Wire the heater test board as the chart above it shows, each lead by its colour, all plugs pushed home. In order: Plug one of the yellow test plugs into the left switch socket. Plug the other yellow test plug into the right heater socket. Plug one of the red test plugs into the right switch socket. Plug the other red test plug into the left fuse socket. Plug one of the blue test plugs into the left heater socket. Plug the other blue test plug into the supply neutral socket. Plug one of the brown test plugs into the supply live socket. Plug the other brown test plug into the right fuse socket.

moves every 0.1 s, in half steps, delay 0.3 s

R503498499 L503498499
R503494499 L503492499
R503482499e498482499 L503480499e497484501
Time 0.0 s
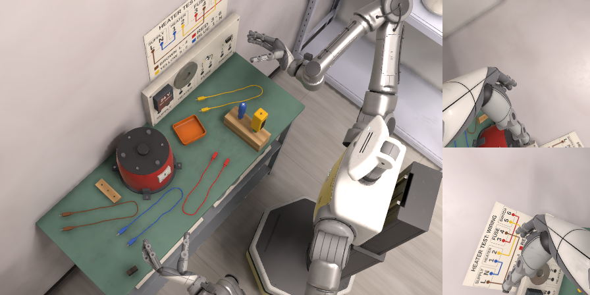C567 R544830487401489503500524597104t509490633i525612635m507613635r489613631e653793502 L475849324481485597598497518104t509510633i525388635m507387635r489387631e575896236

R503466502e498466499 L503464502e499468502
R503452502e502458501 L503452502e497456501
R504448500e504458500 L503448499e496454500
R504452500e501458498 L503450499e496456500
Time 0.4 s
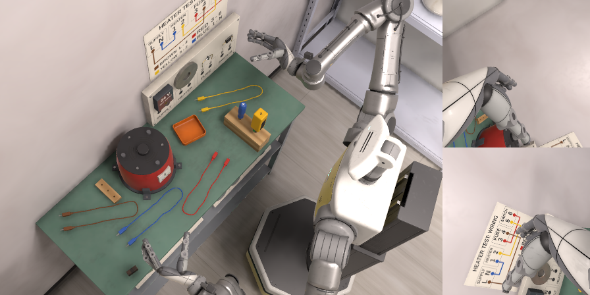C567 R543826487401489503500524597104t509490633i525612635m507613635r489613631e654789502 L475845324481485597598497518104t509510633i525388635m507387635r489387631e575892235

R503458499e498458499 L503458499e497460501
R502460501e496460500 L502462501e499462502
R502460501e497460501 L502460501e499460502
R503464502e493458500 L504464500e502464501
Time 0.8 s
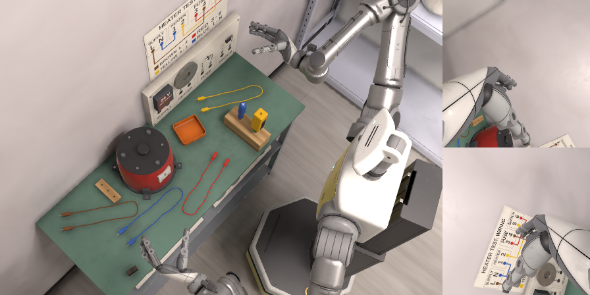C567 R544816486401489503500524597104t509490633i525612635m507613635r489613631e654780502 L475835324481485597598497518104t509510633i525388635m507387635r489387631e575882235

R504478500e490466501 L504478500e503474502
hold
hold
hold
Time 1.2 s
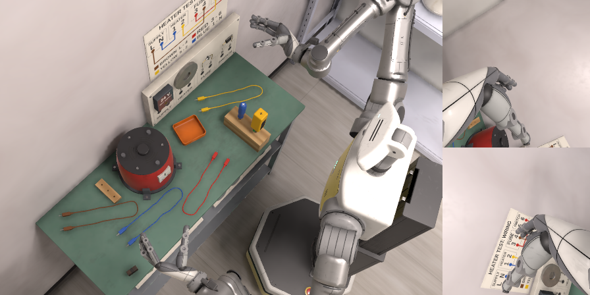C567 R544809487401489503500524597104t509490633i525612635m507613635r489613631e653772502 L475828324481485597598497518104t509510633i525388635m507387635r489387631e575875235

hold
hold
B503503495
B510511481
B520520464
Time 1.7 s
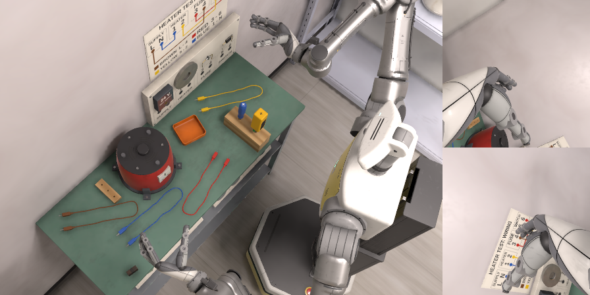C567 R544809487401489503500524597104t509490633i525612635m507613635r489613631e653772502 L475828324481485597598497518104t509510633i525388635m507387635r489387631e575875236

B528526451
B530529447
B527526453
B519518467
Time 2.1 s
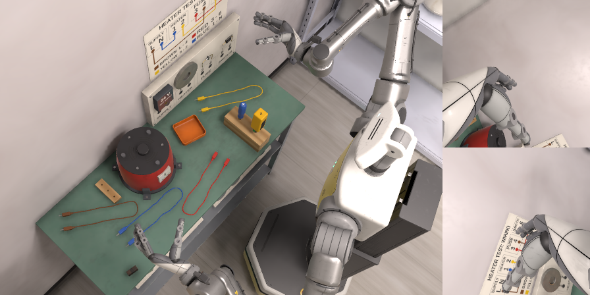C567 R547809491401489511508525597104t509490633i525612635m507613635r489613631e656772496 L466827334489485598599497511104t509510633i525388635m507387635r489387631e553875239

B508508484
hold
hold
hold
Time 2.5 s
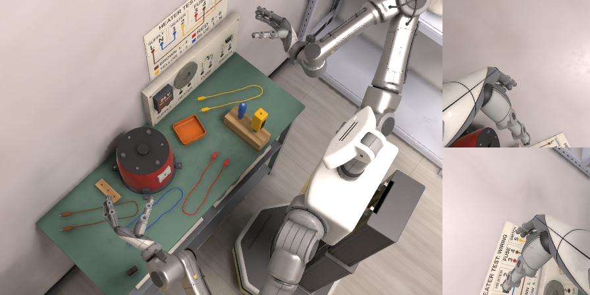C567 R546809496403490523520524595104t509490633i525612635m507613635r489613631e660772490 L447829351501485599600496499104t509510633i525388635m507387635r489387631e530875244

hold
hold
hold
hold
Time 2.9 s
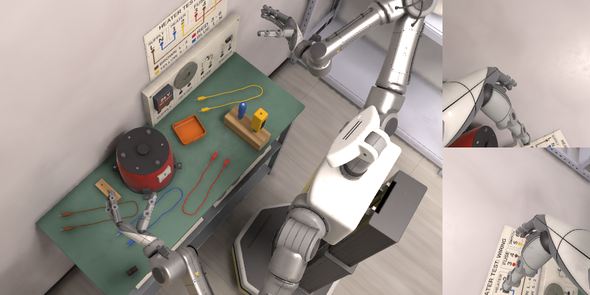C567 R550809497403489523520524595104t509490633i525612635m507613635r489613631e659772490 L450828351501485599600497499104t509510633i525388635m507387635r489387631e530875244

hold
hold
hold
Ri499500500m500493500r500499500
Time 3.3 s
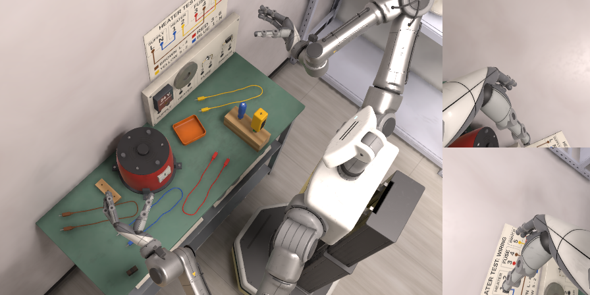C567 R549809497403489523520524595104t509490633i525612635m507613635r489613631e659772490 L449828351501485599600497499104t509510633i525388635m507387635r489387631e530875244

Ri496500500m499472494r499479500
Ri493500500m499446474r499445485
Ri493500499m500444451r500436458
Rm501465457r501454444
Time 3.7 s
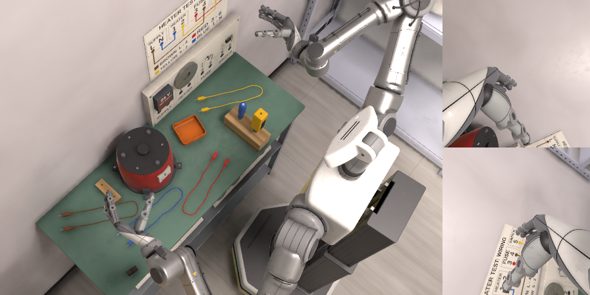C567 R548809497403489523520524595104t509490633i524612635m506609635r489612631e659772490 L449828351501485599600497499104t509510633i525388635m507387635r489387631e530875244

Rm501488472r502483456
Rm501498490
Rm500499494r501500493
hold
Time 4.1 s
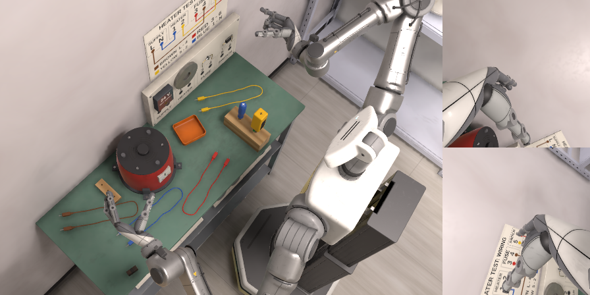C567 R549809497403489523520524595072t509490633i517608636m506548588r488544584e659772490 L449828351501485599600497499104t509510633i525388635m507387635r489387631e530875244

R509504508496504500500r500500499
R525518527487510499500
R547540553476520497500e534522507
R571564575462530497500e548532506
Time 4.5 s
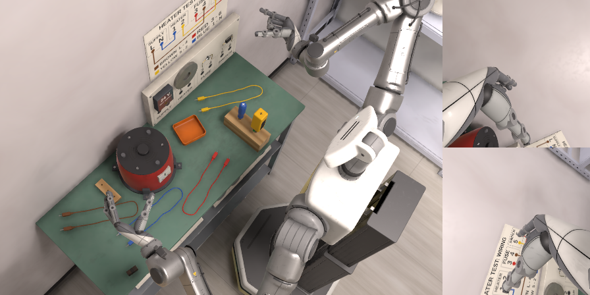C567 R549809497403490523520525595071t509490633i517608636m507547580r490543572e659772490 L449828351501485599600497499104t509510633i525388635m507387635r489387631e530875244

R593590586444540499500e563546508
R609618579430546499500e574564513
R614642559417548505500e577580512
R602646532411546515500e575596508
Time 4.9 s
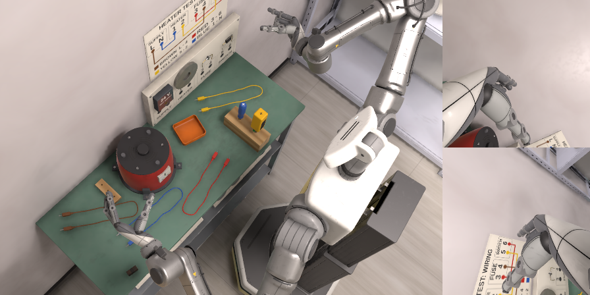C567 R560821510409499541536545582071t509490633i517608636m507547580r489543572e670780492 L449828351501485599600497499104t509510633i525388635m507387635r489387631e530875244

R570626513419542532500e569610507
R538606503431540544500e558620505
R514596492435538549500e548632502
R497594482435534549500e535636496
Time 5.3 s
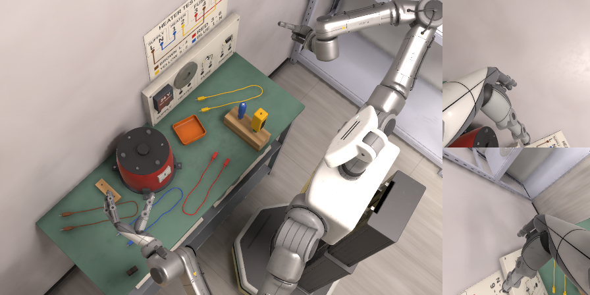C567 R583852522426525563549583525071t509490633i517608636m507547580r489543572e688801494 L449828351501485599600497499104t509510633i525388635m507387635r489387631e530875244

R483590471437532548500e524636491 Le496506502
R472582462439528545500e510636487
R463570456444524538500
R460560454450520532500
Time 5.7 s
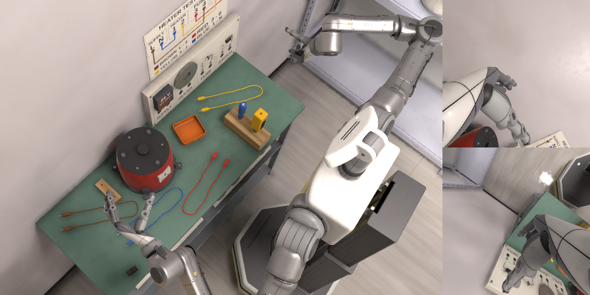C567 R585874520435532568515594469071t509490633i517608636m506547580r489543572e695831494 L449828351501485599600497499104t509510633i525388635m507387635r489387631e529875244

R462546458457516528500
R468532464466510521500
R477520472477506514500
R488510485488504509500
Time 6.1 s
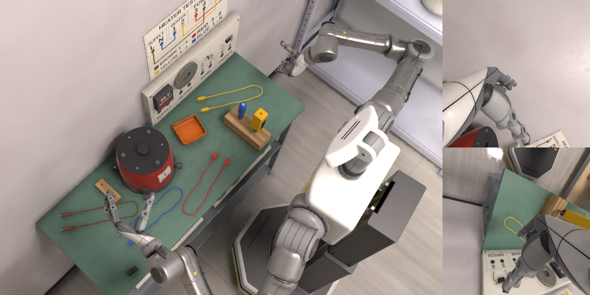C567 R577889511437543565482573434071t509490633i517608636m506547580r489543572e694854491 L449828351501485599600497499104t509510633i525388635m507387635r489387631e530875244

R497502493
hold
R503498499
hold
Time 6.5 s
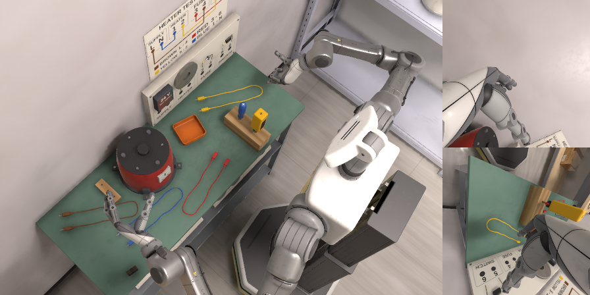C567 R572894506436546561472560425071t509490633i517608636m507547580r489543572e692861489 L449828351501485599600497499104t509510633i525388635m507387635r489387631e530875244

hold
hold
hold
R504496498
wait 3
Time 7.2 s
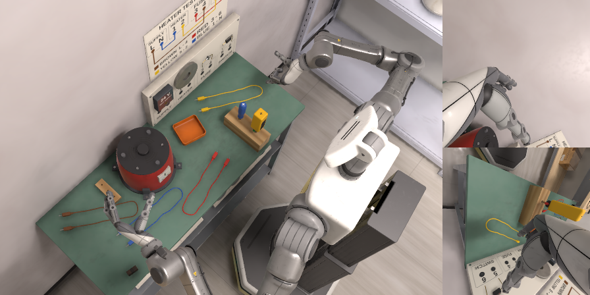C567 R573893506436546561472560425071t509490633i517608636m507547580r489543572e693861489 L449828351501485599600497499104t509510633i525388635m507387635r489387631e530875244

R478508498492496502500t501504501i500501500
R454520495486490503500t501507501i499497500
R430530492481484505500t502510501i500494500
R416534488475482506500t502511500i500491500
R409536484472482507500t502510500i500490500
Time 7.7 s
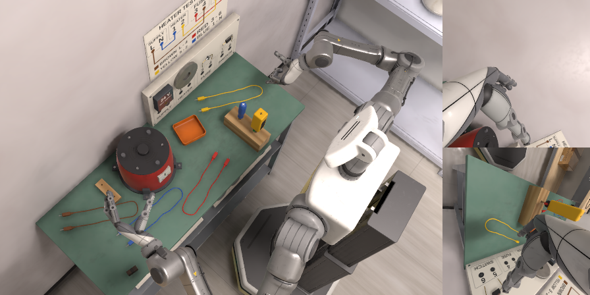C567 R569895505434548558473557422069t509492634i517608636m506547580r489543572e688865491 L450828351501485599600497499104t509510633i525388635m507387635r489387631e530875244

R409536479472480507500t502509500i500490500
R411534480474480508500t502509500i500490500
R410536482474482508500t502510500i500491500
R410538482472482507500t502510500i500491500
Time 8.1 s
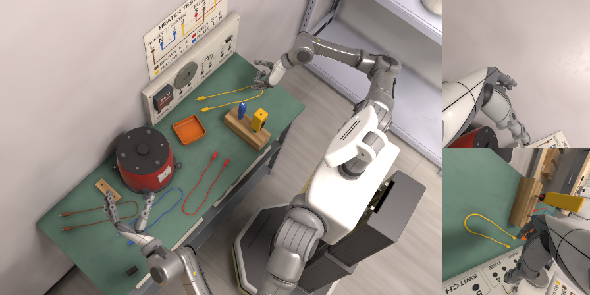C567 R550903502426555539483540410050t511505634i516596636m507547580r489543572e669878494 L449828351501485599600497499104t509510633i525388635m507387635r489387631e530875244

R409538484471480508500t502510500i500490499
R410536487473480509500t502508500i500489499
R414536491474480508500t501507500i500494500
R425534496475482506500t501505500i500496500
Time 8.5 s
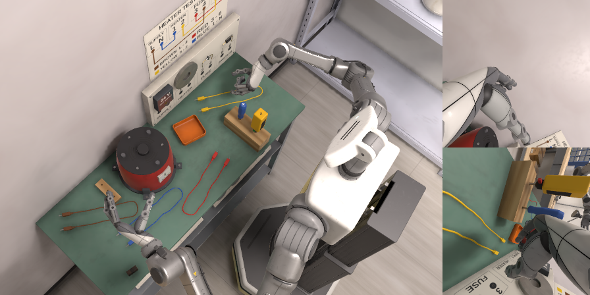C567 R530912497419556515496520402033t513516634i516585636m507547580r489543572e646889492 L449828351501485599600497499104t509510633i525388635m507387635r489387631e530875244

R438532497481486505500t500506499i501491499m500500499r500500499
R459526498487492502500t500499500i500498500m500500501r500501500
R477520500493496500500t500501500m500500501r499500500
R490510501r500500501
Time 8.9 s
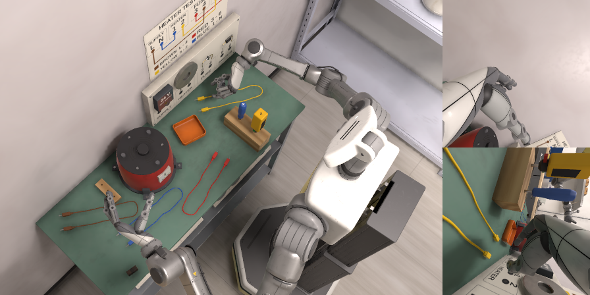C567 R511920495415553491510500401021t514525634i517577635m507547580r489543572e622893489 L449828351501485599600497499104t509510633i525388635m507387635r489387631e530875244

Rt500501500
hold
hold
hold
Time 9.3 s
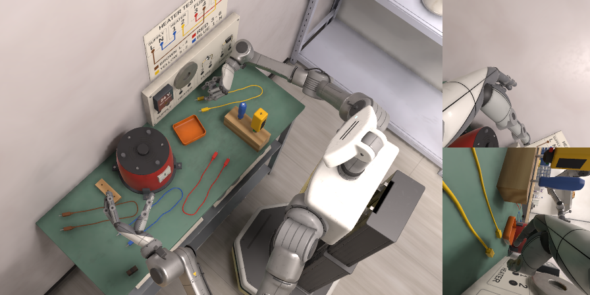C567 R506923494415551485514495401019t515526634i517575636m507547580r489543572e616893487 L449828351501485599600497499104t509510633i525388635m507387635r489387631e530875244

hold
R503500502
hold
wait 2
R498516503t500503500i499496500
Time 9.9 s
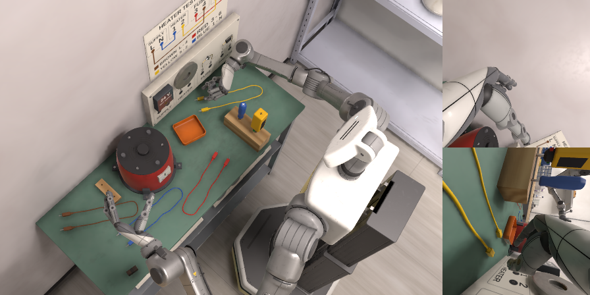C567 R506924495416552486513495401019t515526634i517575636m507547580r489543572e616893488 L449828351501485599600497499104t509510633i525388635m507387635r489387631e530875244

R492534505t501504500i500495500
R490542505t501504500i500494500
R491540506t500504500i500494500
R495534504t500503500i500494500
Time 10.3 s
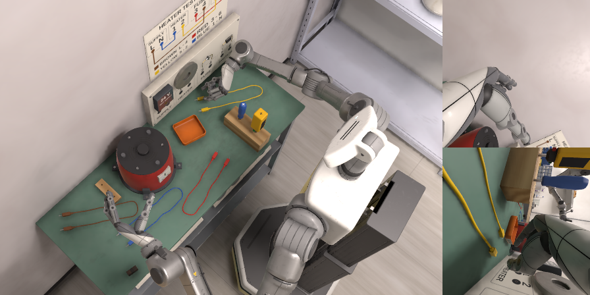C567 R505927495415552486514495401015t515528634i516573636m507547580r489543572e614893487 L449828351501485599600497499104t509510633i525388635m507387635r489387631e530875244

R499526502t500503501i500494500
R502518501t501503500i501494500
R503508499t501504500i501494500
R503502499t501506500i501494500
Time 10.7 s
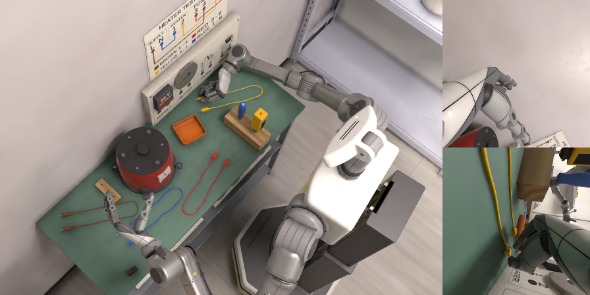C567 R503935496415551486514495401008t516532634i517565636m507547580r489543572e610893485 L449828351501485599600497499104t509510633i525388635m507387635r489387631e530875244

Rt500502500i500494500
Rt501515495i502484493m500500498r500500498
Rt503530487i506469484m500500496r500500497
Rt505542478i509460474r500500497
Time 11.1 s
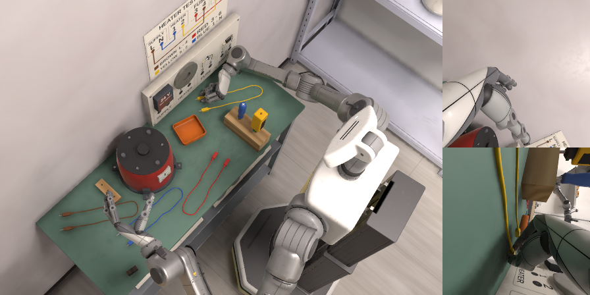C567 R503937496415552486513495401003t516535635i517561637m507547581r489543572e609893484 L449828351501485599600497499104t509510633i525388635m507387635r489387631e530875244

Rt505541479i509462475m500500496r500500497
Rt505541479i509460475m500500497r500500497
Rt505540479m500500497r500500497
R503496499t505540479m500500497r500500497
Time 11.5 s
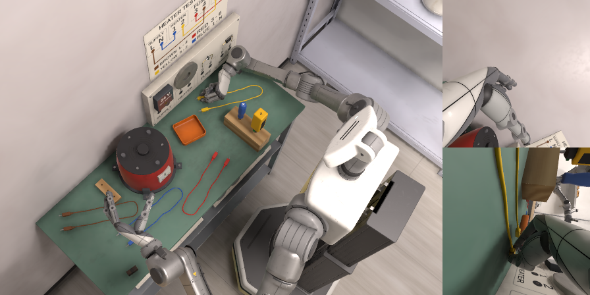C567 R503937496415552486513495401000t516537634i518559636m507547576r489543569e609893484 L449828351501485599600497499104t509510633i525388635m507387635r489387631e530875244

R503476499t505540479m500500497r500500497
R504448498502504501500t505539480i509459474m500500497r500501497
R510422487502510501500t505539480m500500497r500501497e545508507
R519406477501516503500t505539480m500500497
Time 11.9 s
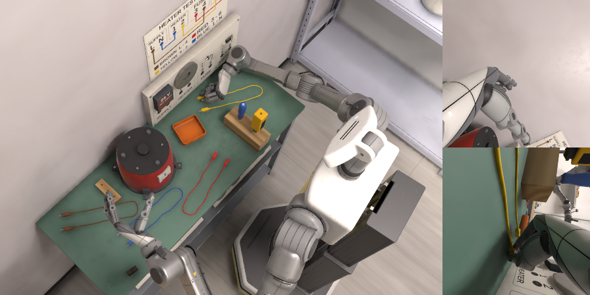C567 R503935496416552486513495401000t516538634i517560636m507547573r489543565e610893485 L449828351501485599600497499104t509510633i525388635m507387635r489387631e530875244

R523400470502522504500t505539480m500501497r500501498
R525400466502528504500t505539480
R527400465502530504500t505539480r500501499
R528400466502530504500t505539480m500501499r499502499
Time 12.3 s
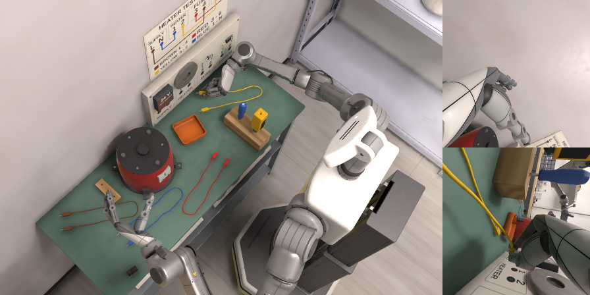C567 R506916492414551498501498400000t516538634i518560636m507547569r489545562e624895487 L449828351501485599600497499104t509510633i525388635m507387635r489387631e530875244

R536402473501530503500t505539480e552478518
R543408487501530503500t505539480
R557430514501528503500t505539480
R570458539500526500500t505539480
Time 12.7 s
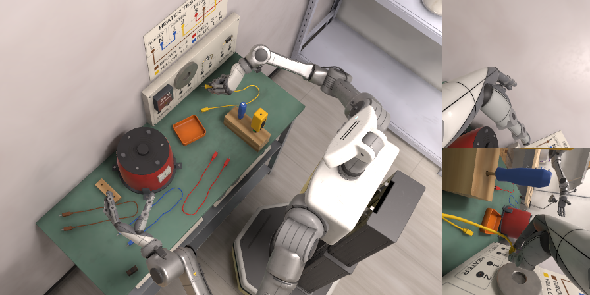C567 R512895486416550520477500403000t516538634i518560636m507549568r489547560e638891491 L449828351501485599600497499104t509510633i525388635m507387635r489387631e530875244

R572490559500526500500t505539480
R568518568500526500500t505539480
R560544567500524500500t504539480
R549560561501524498500t504539480
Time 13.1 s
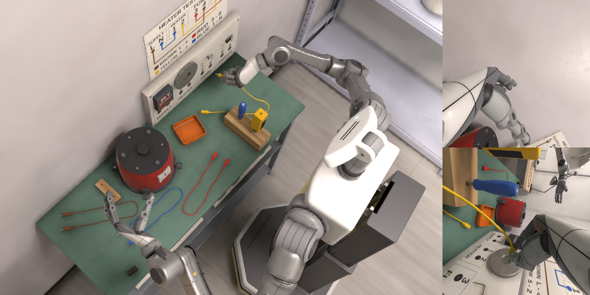C567 R526885494422550538457501410001t516538634i518560636m507549568r488547560e654884494 L449828351501485599600497499104t509510633i525388635m507387635r489387631e530875244

R540572557501522498500t504539480
R533580553501522498500t504539480
R526584553501520498500t504539480
R517582553501518498500t504539480
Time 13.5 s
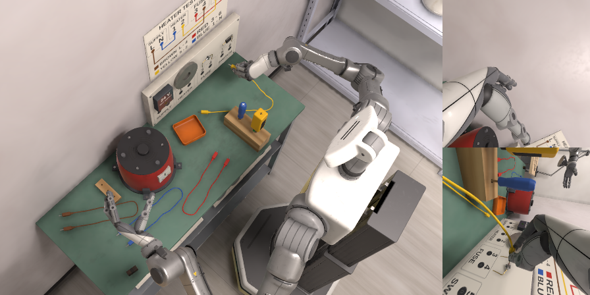C567 R537897509430550551442501419001t516538634i518560636m507549568r488547560e666887488 L449828351501485599600497499104t509510633i525388635m507387635r489387631e530875244

R494568555501516498500t504539480
R473550556501512498500t504539480
R461532549501508498500t504539480
R461518537t504539480
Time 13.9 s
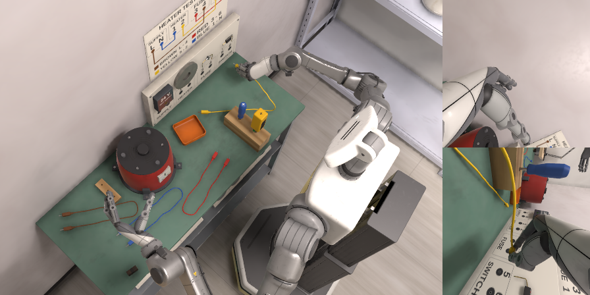C567 R539916523439551560431502428001t516538634i518560636m507549568r488547560e666893483 L449828351501485599600497499104t509510633i525388635m507387635r489387631e530875244

R470506526t504539480
R482502515500502500500t504539480
R491500506t504539480
Rt504539480
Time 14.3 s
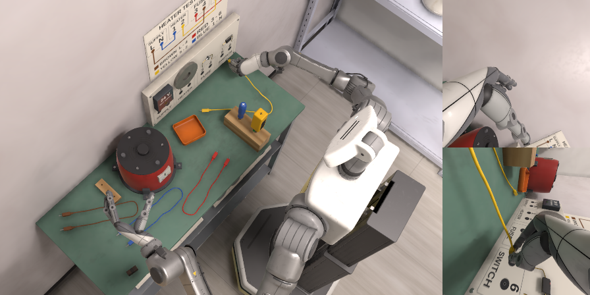C567 R533920530441551562429503430001t516538634i518560636m507549568r488547560e656896484 L449828351501485599600497499104t509510633i525388635m507387635r489387631e530875244

Rt504539480
Rt504539480
Rt504539480
Rt504539480
Rt504539480
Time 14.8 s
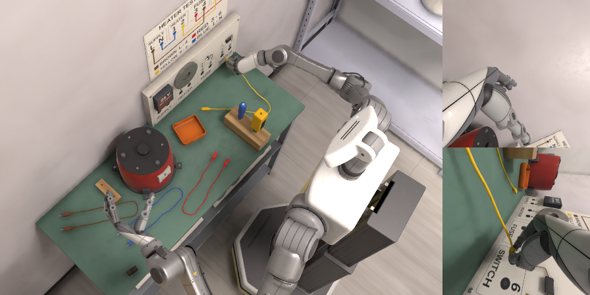C567 R531920531441551562428503430001t516538634i518560636m507549568r488547560e654896485 L449828351501485599600497499104t509510633i525388635m507387635r489387631e530875244

R501496498t504539480
Rt504539480
Rt504539480i509458474
Rt504539480
Rt504539480
R502498501500496500500t504539480i509458473
R502498504500488500500t504539480
R501496506500486500500t504539480
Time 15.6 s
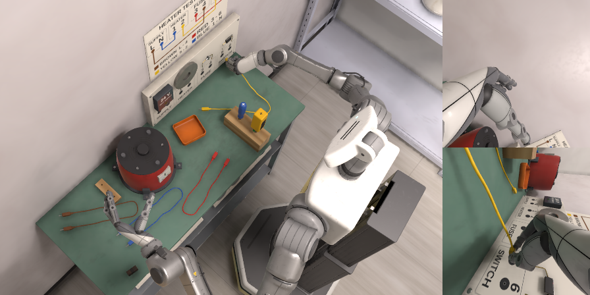C567 R531920531441551562428503430001t516538634i518560636m507549568r488547560e654895485 L449828351501485599600497499104t509510633i525388635m507387635r489387631e530875244

R498496508500492500500t504539480
R495498509t504539480
R494500506t504539480
R494498506t504539480
